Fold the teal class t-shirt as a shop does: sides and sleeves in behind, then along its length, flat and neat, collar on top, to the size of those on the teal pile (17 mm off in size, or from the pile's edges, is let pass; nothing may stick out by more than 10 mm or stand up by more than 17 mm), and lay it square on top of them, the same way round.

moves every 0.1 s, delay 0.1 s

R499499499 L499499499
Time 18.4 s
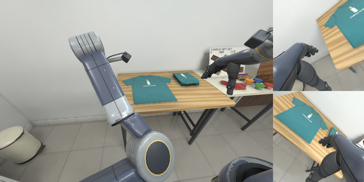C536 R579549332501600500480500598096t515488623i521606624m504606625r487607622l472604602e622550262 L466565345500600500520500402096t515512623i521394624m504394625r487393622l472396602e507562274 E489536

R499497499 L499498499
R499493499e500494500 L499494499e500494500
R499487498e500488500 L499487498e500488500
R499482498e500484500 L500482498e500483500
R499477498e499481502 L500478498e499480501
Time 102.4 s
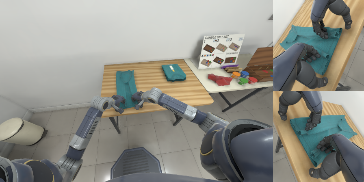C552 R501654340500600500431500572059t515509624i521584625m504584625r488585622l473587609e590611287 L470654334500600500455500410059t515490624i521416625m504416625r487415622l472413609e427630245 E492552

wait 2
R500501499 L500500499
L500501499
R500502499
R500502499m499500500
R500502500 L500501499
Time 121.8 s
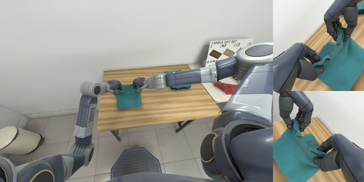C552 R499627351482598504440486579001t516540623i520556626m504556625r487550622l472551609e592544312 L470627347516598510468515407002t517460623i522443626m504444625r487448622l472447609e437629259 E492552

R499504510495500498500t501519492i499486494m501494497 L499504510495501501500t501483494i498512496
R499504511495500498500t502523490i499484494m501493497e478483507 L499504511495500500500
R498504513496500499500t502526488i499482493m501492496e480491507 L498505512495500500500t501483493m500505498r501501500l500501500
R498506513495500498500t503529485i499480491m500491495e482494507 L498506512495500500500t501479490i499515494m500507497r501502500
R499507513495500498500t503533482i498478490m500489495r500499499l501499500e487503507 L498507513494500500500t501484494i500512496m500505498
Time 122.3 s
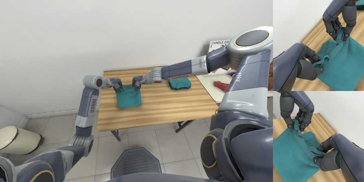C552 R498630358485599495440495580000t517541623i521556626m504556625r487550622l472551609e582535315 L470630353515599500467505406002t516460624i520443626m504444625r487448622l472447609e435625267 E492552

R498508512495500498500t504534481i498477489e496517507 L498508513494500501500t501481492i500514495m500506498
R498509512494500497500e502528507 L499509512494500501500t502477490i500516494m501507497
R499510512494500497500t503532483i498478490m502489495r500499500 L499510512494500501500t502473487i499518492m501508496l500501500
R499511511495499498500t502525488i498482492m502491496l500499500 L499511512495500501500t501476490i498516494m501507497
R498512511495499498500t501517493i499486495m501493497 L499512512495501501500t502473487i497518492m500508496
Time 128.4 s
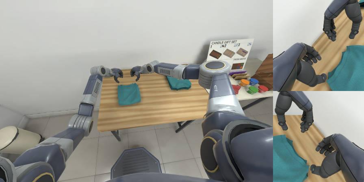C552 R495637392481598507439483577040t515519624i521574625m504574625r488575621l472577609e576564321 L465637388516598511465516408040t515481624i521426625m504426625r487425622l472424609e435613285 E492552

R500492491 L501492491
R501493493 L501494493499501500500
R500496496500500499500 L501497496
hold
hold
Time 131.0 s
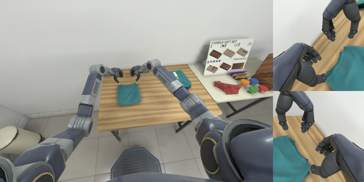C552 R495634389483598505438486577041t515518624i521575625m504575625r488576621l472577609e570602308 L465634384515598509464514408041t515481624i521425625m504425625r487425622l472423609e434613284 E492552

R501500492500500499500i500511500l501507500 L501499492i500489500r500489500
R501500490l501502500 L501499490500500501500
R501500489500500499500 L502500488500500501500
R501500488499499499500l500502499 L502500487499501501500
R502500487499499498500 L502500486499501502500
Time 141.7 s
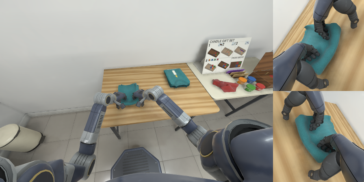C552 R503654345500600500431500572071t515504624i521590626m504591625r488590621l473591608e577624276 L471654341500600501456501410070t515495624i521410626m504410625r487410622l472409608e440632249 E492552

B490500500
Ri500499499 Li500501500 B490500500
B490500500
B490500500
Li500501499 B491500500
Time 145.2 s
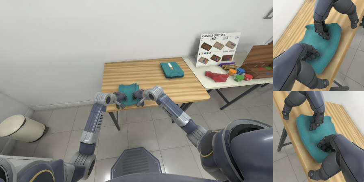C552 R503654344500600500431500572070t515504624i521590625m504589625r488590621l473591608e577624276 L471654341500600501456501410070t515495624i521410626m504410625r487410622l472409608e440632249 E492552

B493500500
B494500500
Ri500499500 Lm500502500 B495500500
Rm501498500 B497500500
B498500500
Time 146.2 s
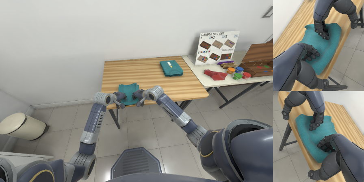C553 R503654344500600500431500572070t515504624i521590625m504590625r488590621l473591608e577624275 L472654340500600501456501410070t515495624i521411626m504410625r487410622l472409608e440632248 E492552

B487500500
Rm500498501
hold
hold
Li499499499m500499500
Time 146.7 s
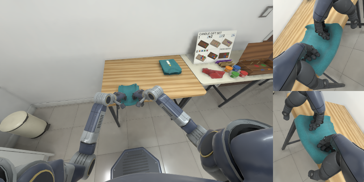C552 R503654344500600500431500572067t515504624i521588625m505586625r488590621l473591608e577624276 L472654341500600500456500410068t515495624i521412626m504413625r487410622l472409608e440632249 E492552

Rm499503501 L500500497500500500500m499498500
Li500498500m499498500
Ri500501500m499503500 Lm500498500
Rm500503500
Ri500501500
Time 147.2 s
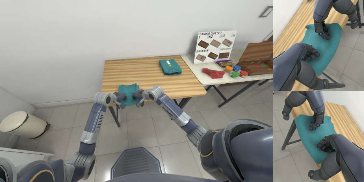C552 R503654344500600500431500572069t515504624i521589625m504588625r488590621l473591608e577624276 L472654341500600501456501410069t515495624i521411625m504411625r487410622l472409608e440632249 E492552

R500500499500500500500m500504500 L500500499m500499501
Ri500501500e493504496
R500500500m499504501e485508491 Lm500499501
Re482510490
Re483509490 Lm500498500
Re484507491
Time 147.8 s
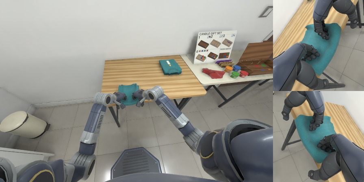C552 R503654344499600500431500572070t515504624i521590625m504590626r488590621l473591608e572627273 L471654341500600501456501410070t515495624i521411625m504411626r487410622l472409608e440632249 E492552

R500501497 L501500498
R501501496 L501500497
R501500495m500501500 L501500495
R500500495m501500500 L501500495
R500500494i500499500m501499500 L501500495
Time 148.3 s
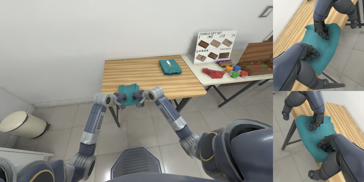C552 R503654343500600500431500572072t515504624i521590625m503592626r488590621l473591608e567629268 L472654339500600501456501410071t515495624i521410625m504409625r487410622l472409608e440632248 E492552

R501501494500500500500 L501500495500500500500m500501500
R501501496503501503500m501498500 L500500496504499498500
R501500497507502506500 L500500497509498496500i500501500
R501499497509503508500i500499500 L499499498512497495500m500501500
R501498498510503509500m500498500 L499498498513497494500
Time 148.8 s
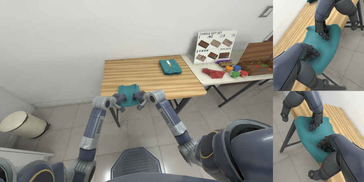C552 R503654342495600505432492573071t515504624i521590625m504591625r488590621l473591608e564632260 L472654338503600507457508410070t515495624i521410625m504410625r487410622l472409608e442633241 E492552

R501498500511503509500 L500498498513497494500
R501499500511504509500 L500499498513497494500
R501499500511504509500m499500500 L499500498513497494500
R501500499511503508500m500501500 L499500498513496495500
R501501499511503508500 L501501498513497495500
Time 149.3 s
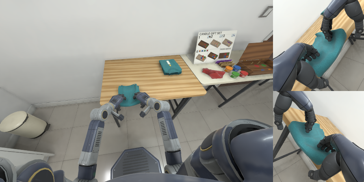C552 R503653342480595523439469573069t515504624i521589625m504589625r488590621l473591608e542632238 L472653338512595529464532412070t515495624i521411625m504410625r487410622l472409608e449633225 E492552

R501501499511503508500 L501501499513497495500
R501501499511503507500 L501501499512497495500
R500502499511503507500 L501501498512497496500
R500502499510503507500 L501502498512498496500
R501502498509503506500 L501502499512498496500
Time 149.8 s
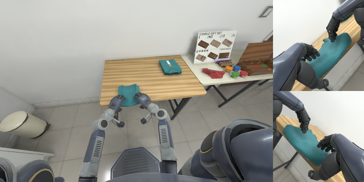C552 R502653343467582546451443567070t515504624i521589625m504590625r488590621l473591608e533627228 L473653339518582554474557422070t515495624i521411625m504410625r487410622l472409608e452630214 E492552

R501502499508502505500 L500502499510498497500
R500502499507502505500 L500502499507498498500e498499496
R500501499507502504500 L501502499507498498500
R500501499507501504500 L501502499508499498500
R500502499507501504500 L501501499508499498500e512499498
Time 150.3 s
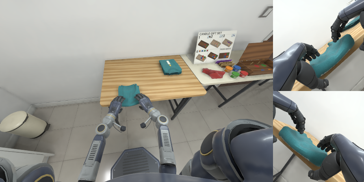C552 R502654343461571559461430559070t515504624i521589625m504590625r488590621l473591608e531626224 L473654339520570568480571432070t515495624i521411625m504410625r487410622l472409608e450629211 E492552

R500503499507502504500 L500501500507498498500
R499502500506502504500 L501501500507498498500
R499501500505501503500 L501501500506499499500
R500502499504501502500 L500501499504499499500
R500502499503501502500 L500501499503499499500
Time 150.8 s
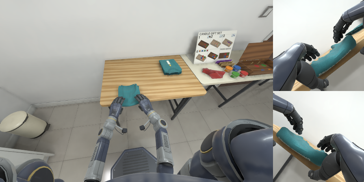C552 R502655344458561567468420551070t515504624i521589625m504590625r488590621l473591608e528625225 L473655340520560577485580442070t515495624i521411625m504410625r487410622l472409608e457628211 E492552

R500501500 L501501499503500500500
R500500499501500501500 L501501499502500500500
L500500500
R500500499
L500499499
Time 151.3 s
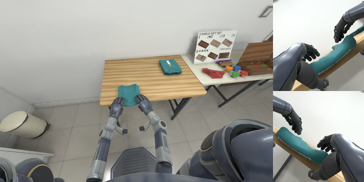C552 R502656344457557570470418549070t515504624i521589625m504590625r488590621l473591608e527625225 L473656340520557580486582445070t515495624i521411625m504410625r487410622l472409608e459628212 E492552

hold
hold
R500500499503500501500t500505500i500495500m500496500r500495500l500496501 L501501499503500499500t500496500i500505500m500504500r500504500l500504501
R500501499506501503500m500495500 L501501498506499499500t500495500m500505500
R500502499508502504500t500503500i500499500m500499500 L501501498509498498500i500502500m500501500r500504500e513499505
R499502498510503505500t500509500i500496500m500498500 L501502498511498497500t501485499i500507500m500504500
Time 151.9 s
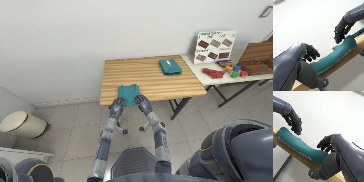C552 R502656344456553572472415545063t515508624i521585625m504586625r488586621l473588609e526625226 L473656340520553582487585448063t515492624i521414625m504414625r487413622l472412609e460628212 E492552

R500502498511503506500t500501500i500499500 L500502498512497497500t500495500i500504500m500502500e513500511
R499502498512502506500 L501502498512497498500t500503500i500499500e513501513
R500503499511502506500 L501502499512497498500i500497500e509502515
R500503499510503505500 L501502499512498497500e504503516
R499502499509502504500 L501502499510498497500
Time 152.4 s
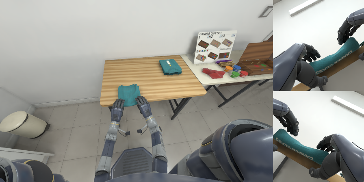C552 R501656344455534582483406530059t515510624i521584625m504585625r488585621l473587609e524626232 L474656339518535592493594466056t515488624i521417625m504416625r488415622l472413609e467629218 E492552

R499501499507502504500 L500501499507499498500e498502511
R500500499504501502500 L500500498504500500500
hold
L500500499500500500500
hold
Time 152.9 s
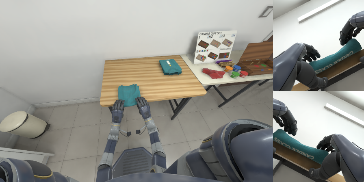C552 R501657344456521587490402518059t515510624i521584625m504585626r488585621l473587609e525627236 L474657339516521596496598479059t515490624i521416625m504416625r488415622l472413609e466630223 E492552

R500500499t500505500i500496500m500496500r500496500l500495500 Lt500495500i500504500m500504500r500504500l500505500
Ri500495500m500495500r500495500 Lt500494500i500505500m500505500r500505500
Rt500505500i500495500m500495500r500495500l500495500 Li500505500m500505500r500505500l500505500e505499501
Rt500504500i500495500m500495500r500495500l500495500 Lt500496500i500505500m500505500r500505500l500505500
Rt500504500i500495500m500495500r500495500l500495500 Lt500496500i500505500m500505500r500505500l500505500
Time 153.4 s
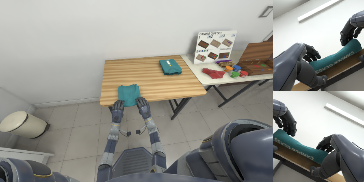C552 R501657344456521587490402518050t515514624i521579625m504580626r488580621l473582609e525627236 L474657339516521596496598479050t515485624i521421625m504421625r488420622l472418609e467629223 E492552

Rt500504500i500495500m500495500r500495500l500495500 L501499499t500496500i500505500m500505500r500505500l500505500
Rt500504500i500495500m500495500r500495500l500495500 Lt500496500i500505500m500505500r500505500l500505500
Rt500503500i500495500m500495500r500495500l500495500 Lt500496500i500505500m500505500r500505500l500505500
Rt500503500i500495500m500495500r500495500l500495500 Lt500496500i500505500m500505500r500506500l500505500
Rt500504500i500495500m500495500r500495500l500495500 Lt500496500i500505500m500505500r500506500l500505500
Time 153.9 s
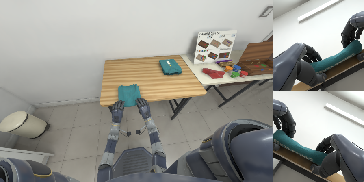C552 R501657344456521587490402518036t515520624i521571625m504571626r488572621l473573609e525627236 L474657339516521596496598479035t515479624i521429625m504429625r488428622l472427609e468629223 E492552

Rt500504500i500495500m500494500r500495500l500495500 Lt500496500i500505500m500505500r500506500l500505500
Rt500504500i500495500m500494500r500495500l500495500 Lt500496500i500505500m500505500r500506500l500505500
Rt500504500i500495500m500494500r500495500l500495500 Lt500496500i500505500m500505500r500506500l500505500
Rt500504500i500495500m500494500r500495500l500495500 Lt500495500i500505500m500505500r500506500l501505500
Rt500504500i500495500m500494499r500495500l500495500 Lt500495500i500505500m500505500r500506500l501505500
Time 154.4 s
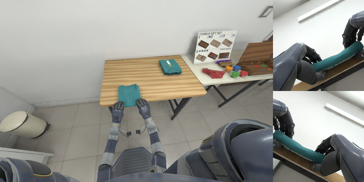C552 R501657344456521587490402518022t515526624i521563625m504563626r488564622l473565609e525627236 L474657339516521596497598479021t515474624i521437625m504437625r488438622l472435609e468629223 E492552

Rt500504500i500495500m500494499r500495500l500495500 Lt500495500i500505500m500505500r500506500l500505500
Rt500505500i500495500m500494500r500495500l500495500 Lt500495500i500505500m500506500r500506499l500505500
Rt499505500i500494500m500495500r500495500l500495500 Lt499495500i500506500m500506500r500506499l500505500
Rt499505500i500494500m500494500r500495500l500495500 Lt499494500i500506500m500506500r500506499l500505500
Rt500506500i500493499m500494499r500495500l500495500 Lt500494499i500507499m500507499r500505500l500505500
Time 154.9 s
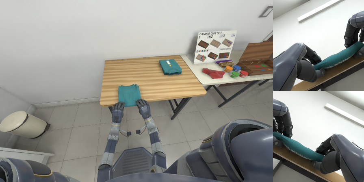C552 R501657344456521587490402518009t515531625i521555626m504555626r488557622l472557609e525627236 L474657339516521596496598479008t515468625i521444626m504444626r487446622l472443609e468629223 E492552

Rt500507500i500493499m500493499r500494500l500495500 Lt500492500i500508499m500507499r500505500l500505500
Rt500508499i500493498m500493499r500494500l500495500 Lt500495499i500506499m500504499r500505500l500505500
Rt500512497i500493498m500495498r500493499l500496500 Lt501480493i499512496m501508496
Rt502527490i498484494m500491495 Lt503464484i498520491m501513493
Rt504540480i497477489m501487492 Lt505456477i497525488m501516492
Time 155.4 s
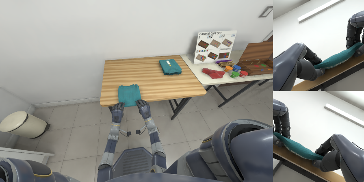C552 R501657344456521587490402518004t516533625i521553626m504552627r487550622l472550609e525627236 L474657339516521596496598479004t515466625i521447626m504447627r487451623l472450609e467629224 E492552

Rt505542478i498475488m501486492
hold
hold
Le505499502
hold
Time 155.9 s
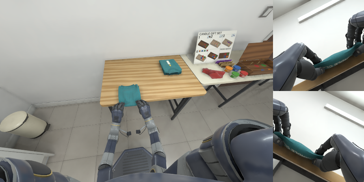C552 R501657344456521587490402518002t517535625i522552626m509552627r487549622l472549609e525627236 L474656339516521596496598479002t516464625i522447626m508447628r487452623l472451609e467629224 E492552

Le506498502
hold
R500500500 L500500500e507498502
Le508498502
R499500499
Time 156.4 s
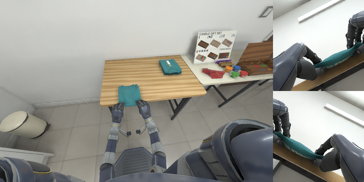C552 R501657344456521587490402518002t517535625i522552626m509552627r487549622l472549609e525627236 L474656339516521596497598479002t516464625i522447626m508447628r487452622l472451609e471628225 E492552

Le506498502
hold
R500500500 Le506498503
hold
R500499499 L501500499e507497503
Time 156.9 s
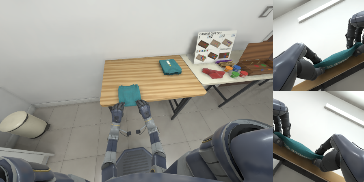C552 R501656344456521587490402518002t517535625i522552626m509552627r487549622l472549609e525627236 L474656339516521596496598479002t516464625i522447626m508447628r487452622l472451609e474628226 E492552

L500499499e508497503
L500499500e506498503
Le505498503
hold
Le505498503
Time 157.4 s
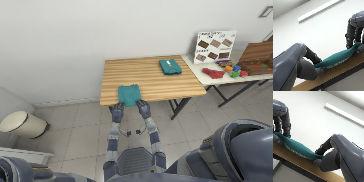C552 R501656344456521587490402518002t517535625i522552626m509552627r487549622l472549609e525627236 L474656339516521596496598479002t516464625i522447626m508447628r487452622l472451609e477626227 E492552

hold
hold
L500499499
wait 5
R500495500498499500500 L500497500498500500500
R500492500496499500500 L499493501496501499500
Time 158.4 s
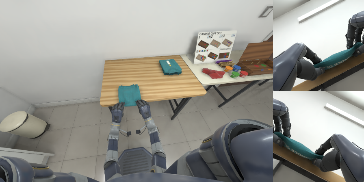C552 R501656344456521587490402518002t517535625i522552626m509552627r487549622l472549609e525627236 L474656339516521596497598479002t516464625i522447626m508447628r487452622l472451609e479626228 E492552

R499491499495499500500 L499491501496502499500
R499490500495498499500 L499491501495502500500
R500489501495498499500 L499490501494502500500
R500489501494498499500 L499489501494502499500
R499488501494497499500 L499488501494502499500
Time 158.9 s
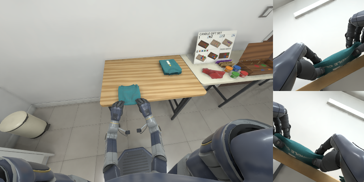C552 R501652344454529584488404526002t517535625i522552626m509552627r487548622l472549609e523625231 L474653340519529594497596471002t516464625i522447626m508447628r487452622l472451609e481624224 E492552

R500487502494498499500 L499487502494502499500
R500487502493498499500 L499487502493502499500
R500487501493497499500 L499487501492502500500
R499486501493497498500 L499486501492503500500
R499485501492497498500 L499485501492503499500
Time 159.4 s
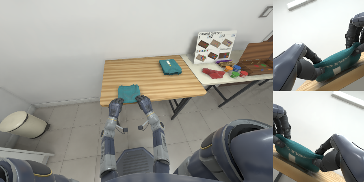C552 R500646345451541577484409538002t517535625i522552626m509552627r487548622l472549609e525624227 L473646341524542588497590457002t516464625i522447626m508447627r487452622l472451609e480623219 E492552

R500484502492497498500 L498484502492503499500
R500484502492497498500 L498484502492503500500
R499483502491497498500 L498484502491503500500
R498483502491496498500 L498483502491504500500
R499482502491496497500 L499482502491504500500
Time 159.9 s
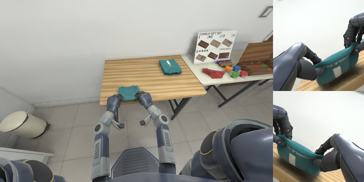C552 R500638347449555566477417552002t517535625i522552626m509552627r487548622l472549609e532626225 L472638342529556578494582443002t516464625i522447626m508447627r487452622l472451609e471626215 E492552

R499482502491496497500 L498482502490504500500
R499482502491496497500 L498482502490504500500
R498483502490496497500 L499483502489503500500
R499483501490497497500 L499483501489502500500
R500483501490498497500 L498483501490502501500
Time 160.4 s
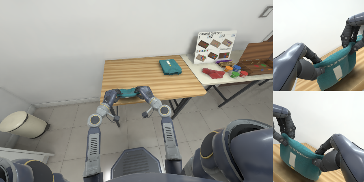C552 R499630348448567553469428562002t517535625i522552626m509552627r488548622l472549609e541630232 L472630344534567566489572431002t516464625i522447626m508447627r487452622l472451609e461630220 E492552

R500482500490499497500 L499483500490501501500
R500482500490499497500 L500483500489500500500
R500483499490500497500 L500482499489500500500
R500483498490500496500 L500483498489500501500
R500483497490500496500 L500483498490500501500
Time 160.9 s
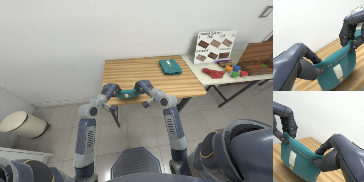C552 R499620348453580536463444574002t517535625i522551626m509552627r488547622l472549609e552633247 L471620344534581548487555417002t516464625i522448626m508447627r487453622l472451609e445633232 E492552

R500483497490500497500 L500483498490500500500
R500483497491500497500 L501483497490500500500
R500484497491500497500 L501484496491500500500
R500485496491500497500 L501484496491500501500
R501485496492499497500 L501484496491500501500
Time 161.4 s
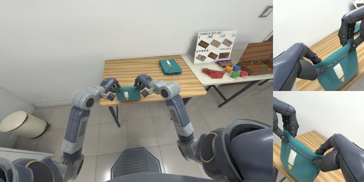C552 R499612346458588523460460582001t517535625i522551626m509552626r488547622l472549609e565630268 L471612342533588534487540409002t516464625i522448626m508447627r487453622l472451609e427629249 E492552

R501486496493499497500 L501486496492500500500
R500487496493500497500 L501487497492500500500
R500487496493500497500 L501487496492500501500
R501487496493500498500 L500487496493500501500
R501488495494500498500 L500489495494500500500
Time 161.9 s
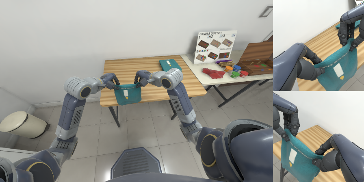C552 R500604344464593508458476587001t517535625i522551626m509552626r488547622l472549609e570622285 L472604340532593518487523404002t516464625i522448626m508448627r487453622l472451609e418621265 E492552

R500489494494501498500 L501489495494500500500
R500490494495501498500 L501489495494499501500
R501491495495501498500 L501490495495499501500
R501491495496501498500 L501491495496499500500
R501491495496501498500 L501492495496499500500
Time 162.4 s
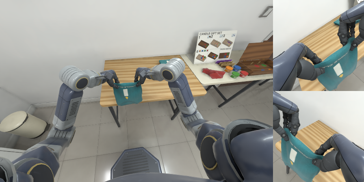C552 R500598341467595499459487590001t517535625i522551626m509552626r488547622l472549609e570615295 L472598337531595508488512401002t516464625i522448626m508448627r487453622l472451609e416614275 E492552

R501492495496500498500 L501493495496499500500
R500494496497500499500 L500494496496499500500
R500496497 L500496497
R500498498499500500500
hold
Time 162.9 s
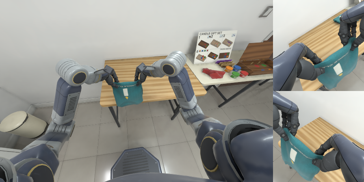C552 R501595339470595494459493591001t517535625i522551626m509552626r488547622l472549609e569611300 L472595335531595502490506401002t516464625i522448626m508448627r487453622l472451609e415610280 E492552

hold
hold
hold
hold
hold
